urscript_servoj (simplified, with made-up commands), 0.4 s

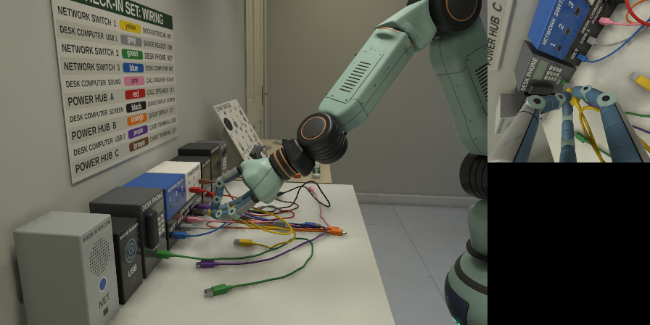R joints -26 9 119 64 -27 129, 550 173 116, 81 0 -58, -58 0 -81, 5, tips 0 -4 144, 14 5 146, -11 4 146. Torso joints 115. Base. Camera 354 903 381, 18 -96 -22, -98 -19 -1
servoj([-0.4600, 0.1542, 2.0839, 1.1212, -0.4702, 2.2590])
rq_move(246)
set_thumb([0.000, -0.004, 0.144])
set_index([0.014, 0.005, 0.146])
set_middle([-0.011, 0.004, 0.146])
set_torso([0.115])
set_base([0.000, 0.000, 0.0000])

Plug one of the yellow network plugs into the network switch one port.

servoj([-0.4629, 0.2085, 2.0073, 1.1536, -0.4595, 2.2225])
rq_move(255)
set_thumb([0.000, 0.004, 0.140])
set_index([-0.003, -0.002, 0.137])
set_middle([0.005, -0.004, 0.136])
